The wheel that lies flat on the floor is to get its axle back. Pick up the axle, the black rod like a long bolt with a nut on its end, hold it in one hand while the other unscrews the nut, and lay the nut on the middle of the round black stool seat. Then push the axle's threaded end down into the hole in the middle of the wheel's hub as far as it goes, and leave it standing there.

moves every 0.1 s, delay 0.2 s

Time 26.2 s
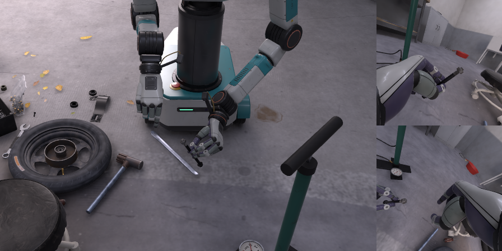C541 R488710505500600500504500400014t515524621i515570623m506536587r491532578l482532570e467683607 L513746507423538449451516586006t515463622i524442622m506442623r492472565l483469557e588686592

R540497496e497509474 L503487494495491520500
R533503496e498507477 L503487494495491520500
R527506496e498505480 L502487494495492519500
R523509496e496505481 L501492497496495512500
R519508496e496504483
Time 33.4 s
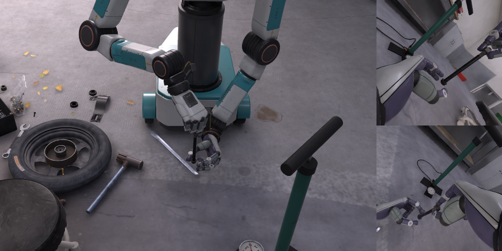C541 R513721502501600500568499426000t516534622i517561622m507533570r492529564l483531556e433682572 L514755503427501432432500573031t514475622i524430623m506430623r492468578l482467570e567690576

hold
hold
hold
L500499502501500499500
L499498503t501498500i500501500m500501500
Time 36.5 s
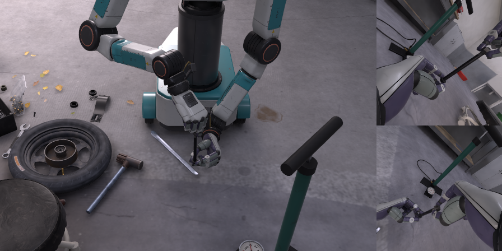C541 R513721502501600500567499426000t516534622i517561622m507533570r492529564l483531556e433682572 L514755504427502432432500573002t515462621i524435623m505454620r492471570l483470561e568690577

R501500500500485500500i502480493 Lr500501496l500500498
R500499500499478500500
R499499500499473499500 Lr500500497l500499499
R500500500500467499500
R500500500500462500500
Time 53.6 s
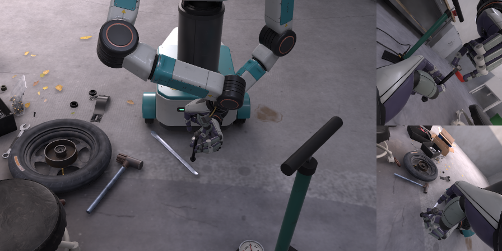C541 R513720502502600501451500587020t515520622i515575623m507536583r491531577l482532569e457646498 L514737503427502432432501574006t516463622i523441622m506444623r492471564l483469556e583688588

R499499500501556500500m500501502
R500499500501555500500m500500502
R500500501501555500500e456506525
R500500500501556500500m500500502
R499499500501556499500
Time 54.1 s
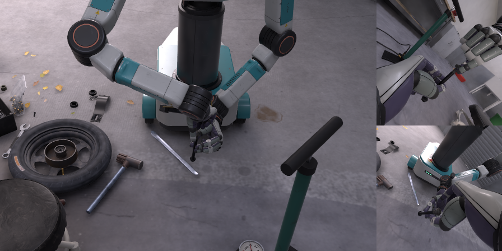C541 R513721502501600501551499586022t515519622i515576623m506536586r491532578l482532570e436650508 L515737503427502432432501573006t516463622i523441622m506444623r492471564l483469556e583688588

R499500501501556499500e458500532
R500499501501555500500e464504535
R502499501500554499500e474520548 Lt500489496i499503499m500506497
R501499501500552499500e485533559
R500499501500550500500
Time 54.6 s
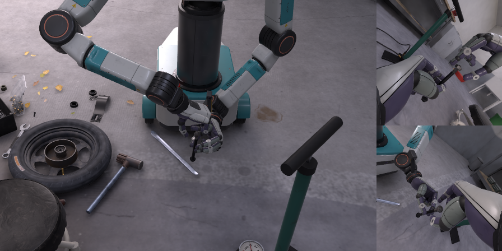C541 R513721502501600501599499510022t515519622i515576623m506536587r491532578l482532570e417655528 L514737503427502432432501574006t516463622i523441622m506444623r492471564l483469556e583688588

R500500501500551501500e505534554
R501499500500554500500
R500499500500556501500
R500498499499556501500t500501500
R500499500499557501500t500505500i500496500e558537550
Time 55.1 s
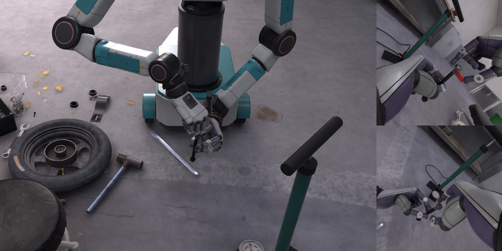C541 R513721502502600502564500423022t515519622i515576623m506536587r491532578l482532570e423674557 L514737503427502432432501574006t516463622i522441622m507444623r492471564l483469556e583688588

R500499500500554502500
R500498501500535502500
R501498501499514501500 Lt499490496
Rt500506499i500494500m500499498r500499497l501499498
Rt500501500i500499500m499500500r500499500l501500500
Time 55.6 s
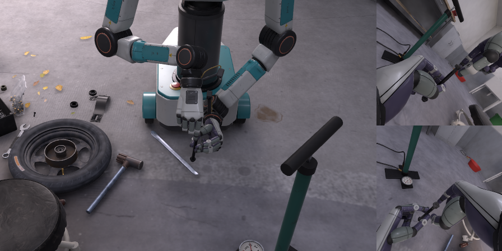C541 R513720502503600501495501400015t515524622i515572623m506536587r491532578l482532570e446687574 L514737503427502432432501574006t516463622i522441622m507444623r492471564l483469556e583688588

R500500500501500501500t500502500i500499500m500500501l500500501
R501500498503502503500t500498501i500502500
R503500496506505505500
R504499495508507506500t500498500r500500499
R504499495508506506500
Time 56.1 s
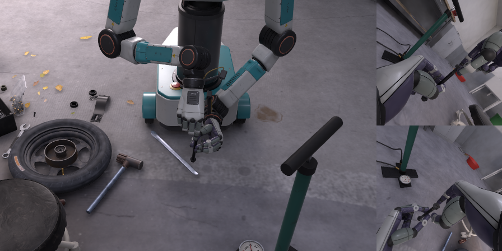C541 R513721501499600505491505401013t515526622i515570623m506536587r491531579l482532570e451688572 L514737503427502432432501573006t515463622i522441622m507444623r492471564l483469556e583688588

R502499496505504505500
hold
L500499500
Rt500501500i500499500
R500500500t500505500i500496500
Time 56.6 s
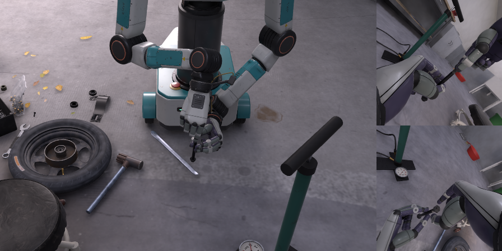C541 R514721500493599514484512402014t515524622i515571623m506536587r491531578l482532570e458689568 L514737503426502432432501574006t515463622i522441622m507444623r492471564l483469556e583688588

Rt500508500i500493499
Rt500505500i500495499
R500499500t500504500i500497500
Rt500504500i500501500
hold
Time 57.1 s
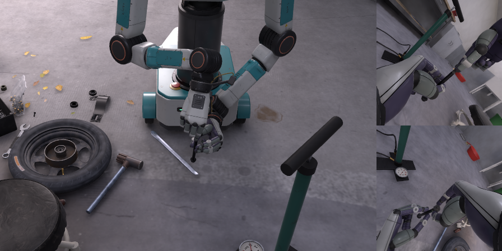C541 R514721500493599513484512402004t515531622i515564622m506536587r491531578l482532570e458689568 L515737503427502432432501573006t515463622i522441622m507444623r492471564l483469556e583688588

Ri500498500
Rt500499500i500498500
Rt500504498i500495499m500500499r500500499l501500500
Rt501509497i501491498m500498496r500499496l501500497
Rt501512496i501489498l502499496
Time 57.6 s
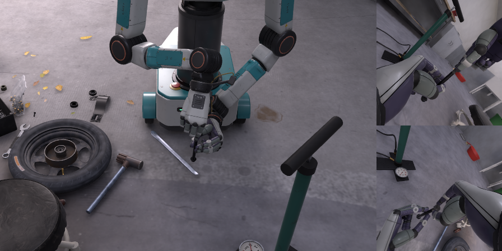C541 R514721500493599513484512402001t515534622i516563622m506536587r491531578l482532570e458689568 L515737503427502432432501573006t515463622i522441622m507444623r492471564l483469556e583688588

R500500501500497499500m500498496r500499496l502499496
R500500501501479497500m500498496r500499496l502500496e473494492
R500500500503458494500t501512496i502489497m500498496r500499496l501499496
R499499500504448493500t501511497i501491498m500499496r500499496l501499496
R500499500504445492500t501509497i501492498m500499496r500499496l501499496
